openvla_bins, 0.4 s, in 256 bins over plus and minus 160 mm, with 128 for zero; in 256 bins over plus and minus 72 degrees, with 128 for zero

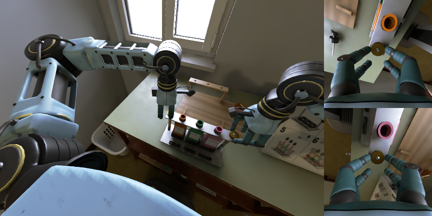R 273 93 382, 0 64 77, 15 -76 63, 28, tips 19 -22 131, 19 22 131, -19 23 131, -19 -23 131. L 16 16 447, 0 64 77, -7 77 -63, 28, tips 19 22 131, 19 -23 131, -19 -23 131, -19 22 132. Base. Camera 508, 0 -64 -77

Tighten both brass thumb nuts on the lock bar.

127 130 126 128 138 140 17 128 134 124 128 117 121 128 117 122 128 139 122 130 126 130 128 140 143 21 128 121 123 128 142 120 128 141 120 128 114 120 128 128 128
